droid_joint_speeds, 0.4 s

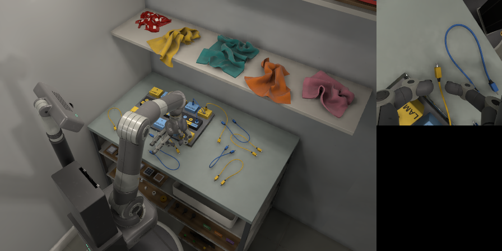R joints -2 11 21 112 -32 80 -149, 462 123 45, -11 -14 -98, -89 46 4, 19, tips 0 -22 158, 30 125 157, 0 20 160, -30 125 157. Torso joints 532. Base. Camera -233 -691 1381, 46 48 -74, 73 -69 0

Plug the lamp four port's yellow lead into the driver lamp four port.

[0.03, 0.00, 0.00, 0.07, 0.07, -0.14, -0.02, 0.88, 0.000, 0.000, 0.000, 0.000, 0.000, 0.000, 0.000, 0.000, 0.000, 0.000, 0.000, 0.000, 0.000, 0.000, 0.000, 0.000]
